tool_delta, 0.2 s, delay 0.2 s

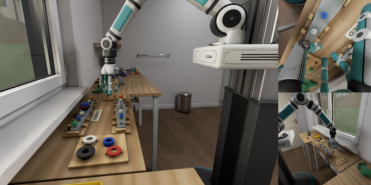R -160 202 832, 0 100 0, -98 0 18, 33, tips 0 -24 147, 108 -35 134, 14 20 147, -15 20 146, -112 -37 129. Base. Camera 300, 0 25 97, 100 0 0

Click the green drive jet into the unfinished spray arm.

R417547511500499513500i504499496m500500500r500500500l500500501 B500500500
